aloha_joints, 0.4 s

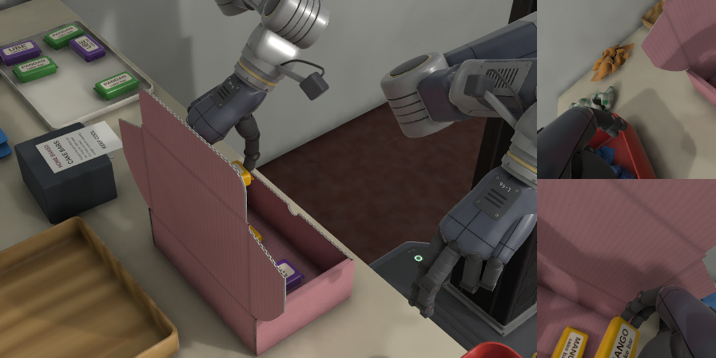R joints 26 63 -76 100 27 -95 69, 530 -78 122, 3 0 -100, 99 -17 3, 63, tips 14 6 124, 24 85 125, 6 85 125, -11 43 56, -22 42 51. L joints -33 61 65 117 -35 -106 -57, 460 280 183, 0 0 -100, -100 0 0, 96, tips 15 12 123, 23 -106 124, 6 -106 125, -10 -40 66, -22 -39 60. Torso joints 553. Base. Camera 979 612 846, -45 -59 -67, -79 61 0
[-0.579, 1.072, 1.140, 2.048, -0.618, -1.857, -0.986, 1.00, 0.015, 0.012, 0.123, 0.023, -0.106, 0.124, 0.006, -0.106, 0.125, -0.010, -0.040, 0.066, -0.022, -0.039, 0.060, 0.447, 1.103, -1.330, 1.737, 0.472, -1.649, 1.213, 0.66, 0.014, 0.006, 0.124, 0.024, 0.085, 0.125, 0.006, 0.085, 0.125, -0.011, 0.043, 0.056, -0.022, 0.042, 0.051, 0.553, 0.000, 0.000, 0.000]

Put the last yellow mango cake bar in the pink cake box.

[-0.578, 1.073, 1.139, 2.049, -0.619, -1.859, -0.987, 1.00, 0.015, 0.012, 0.123, 0.023, -0.106, 0.124, 0.006, -0.106, 0.125, -0.010, -0.040, 0.066, -0.021, -0.039, 0.061, 0.295, 1.038, -1.411, 1.561, 0.414, -1.454, 1.195, 0.51, 0.013, 0.019, 0.124, 0.023, 0.079, 0.125, 0.006, 0.080, 0.125, -0.011, 0.043, 0.055, -0.021, 0.042, 0.051, 0.552, 0.000, 0.000, 0.000]
